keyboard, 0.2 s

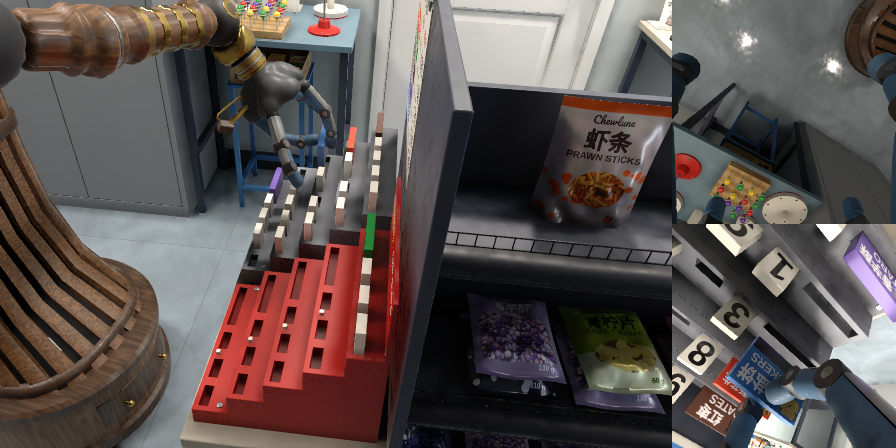R -24 516 890, 60 80 -6, 11 0 99, 195, tips 0 -142 158, -10 0 160, 0 140 160, -31 0 184. L -192 262 1463, 0 100 0, -29 0 -96, 195, tips 0 110 179, 110 0 179, 0 -110 179, -110 0 179. Camera 665, 2 62 78, 100 -4 0

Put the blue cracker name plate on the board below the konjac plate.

R> a4 r29 s17
